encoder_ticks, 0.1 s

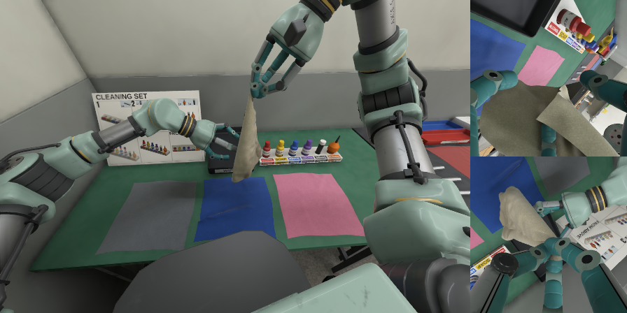R joints 99 41 -39 103 -129 147 173, 433 -184 374, 20 44 -87, 89 29 35, 0, tips 0 -5 147, 9 -2 148, 0 7 147. L joints 85 17 -79 88 -83 62 7, 496 -141 165, -12 -80 -59, 82 -42 40, 75, tips 0 46 147, 39 -23 147, -40 -23 147. Torso joints 267. Base. Head -17 43. Camera 105 -26 508, 70 -22 -69, -30 -96 0
3169,2517,1599,3223,582,3725,4015,0,0,-5,147,9,-2,148,0,7,147,3010,2244,1153,3049,1102,2752,2129,75,0,46,147,39,-23,147,-40,-23,147,267,0,0,2048,1852,2537

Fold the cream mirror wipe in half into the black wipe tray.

3169,2517,1599,3223,582,3725,4015,46,0,23,127,-29,-17,116,31,-17,114,3009,2244,1153,3048,1103,2753,2126,76,0,46,147,40,-23,147,-40,-23,147,267,0,0,2048,1851,2537
